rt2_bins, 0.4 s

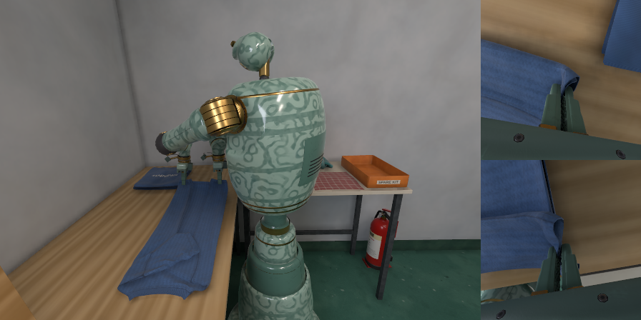R 379 -56 872, 0 2 -100, 61 -79 -2, 5. L 541 61 869, 7 9 -99, 61 -79 -3, 3. Base. Camera -443 738 1357, 61 -73 -31, -77 -63 -4

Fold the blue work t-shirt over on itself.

0 129 127 139 125 127 128 240 128 127 140 125 126 128 255 128 128 128
